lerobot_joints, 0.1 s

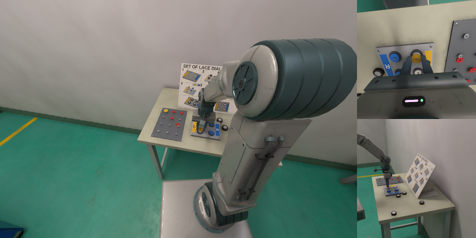R joints -8 7 -8 130 1 43 12, 412 3 44, 0 0 -100, 23 97 0, 27. Torso joints 422. Base. Camera 2 147 582, 67 -3 -74, -4 -100 0
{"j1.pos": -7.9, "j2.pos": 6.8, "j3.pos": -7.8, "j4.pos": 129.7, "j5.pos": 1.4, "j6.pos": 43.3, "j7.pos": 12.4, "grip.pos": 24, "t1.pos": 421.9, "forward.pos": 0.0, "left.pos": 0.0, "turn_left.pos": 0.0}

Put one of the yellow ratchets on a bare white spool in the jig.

{"j1.pos": -7.8, "j2.pos": 7.2, "j3.pos": -7.8, "j4.pos": 129.9, "j5.pos": 1.5, "j6.pos": 42.8, "j7.pos": 12.3, "grip.pos": 19, "t1.pos": 421.9, "forward.pos": 0.0, "left.pos": 0.0, "turn_left.pos": 0.0}
